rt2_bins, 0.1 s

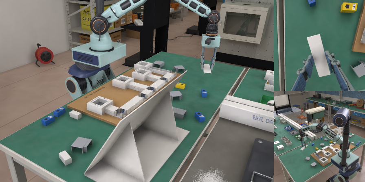R 610 249 95, 1 1 -100, -93 -37 -1, 39. Base. Camera 976 -1149 613, -46 77 -45, 85 52 2

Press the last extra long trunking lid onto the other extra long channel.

0 106 122 128 129 129 154 203 128 128 128
